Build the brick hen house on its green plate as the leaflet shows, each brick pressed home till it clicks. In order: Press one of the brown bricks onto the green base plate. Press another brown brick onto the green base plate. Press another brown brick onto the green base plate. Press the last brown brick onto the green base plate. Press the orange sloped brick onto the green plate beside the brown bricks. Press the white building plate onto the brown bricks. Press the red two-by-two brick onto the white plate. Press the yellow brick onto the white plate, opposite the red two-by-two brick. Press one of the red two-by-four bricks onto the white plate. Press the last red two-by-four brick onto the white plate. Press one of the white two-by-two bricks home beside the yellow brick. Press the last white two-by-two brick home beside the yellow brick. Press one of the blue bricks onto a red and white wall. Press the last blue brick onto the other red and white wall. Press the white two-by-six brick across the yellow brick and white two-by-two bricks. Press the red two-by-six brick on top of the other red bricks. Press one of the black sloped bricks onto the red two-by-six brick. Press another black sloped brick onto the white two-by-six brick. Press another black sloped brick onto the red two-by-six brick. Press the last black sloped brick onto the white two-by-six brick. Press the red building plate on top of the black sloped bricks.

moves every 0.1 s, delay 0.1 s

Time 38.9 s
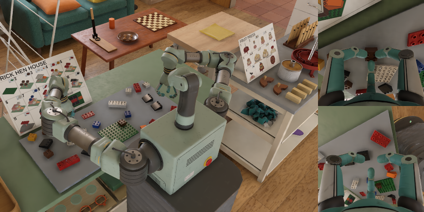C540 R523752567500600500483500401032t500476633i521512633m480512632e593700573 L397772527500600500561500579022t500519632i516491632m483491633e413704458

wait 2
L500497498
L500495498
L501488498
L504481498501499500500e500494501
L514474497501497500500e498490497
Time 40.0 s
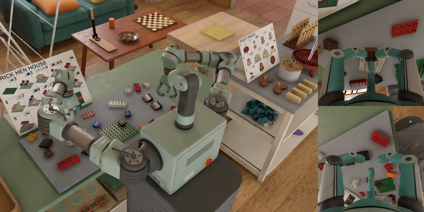C540 R523752567500600500483500401032t500476633i521512633m480512632e593700573 L408761526500600500555500583022t500519632i516491632m483491633e411698456

L570489492500488499500
L571495492499488499500
L570499493500488500500
L565503493500489499500
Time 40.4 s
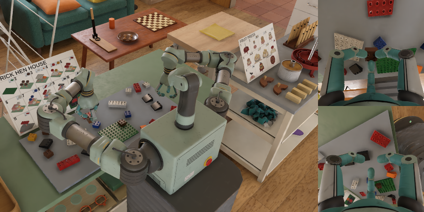C540 R523752567500600500483500401032t500476633i521512633m480512632e593700573 L435758524499600500541500591022t500519632i516491632m483491633e412697457

L557506494500490499500
L544508495500491499500e509515515
L532510496500493499500e508515513
L518509497e505513508
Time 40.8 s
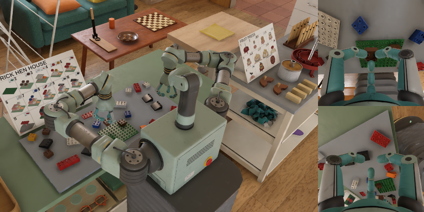C540 R523752568500600500483500401032t500476633i521512633m480512632e593700573 L451760523500600500532500595022t500519632i516491632m483491633e415699461

L509506497500498500500e503509505
L502503498500499500500e502505503
hold
hold
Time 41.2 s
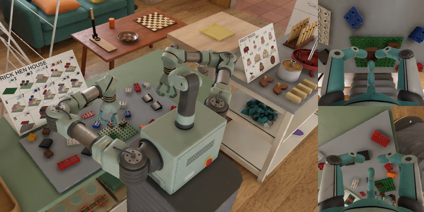C540 R523752567500600500483500401032t500476633i521512633m480512632e593700573 L454763522500600500529500596022t500519632i516491632m483491633e416703463

L500498499i486506491m516509487
hold
hold
L500500499500501500500
L500502499
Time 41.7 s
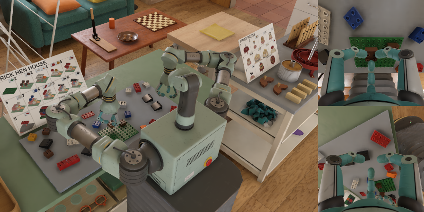C540 R523752567500600500483500401032t500476633i521512633m480512632e593701573 L454763522500600500529500596022t500519632i516491632m483491633e416703463

L500506498499501500500
L500509498
L500511498
L500510499
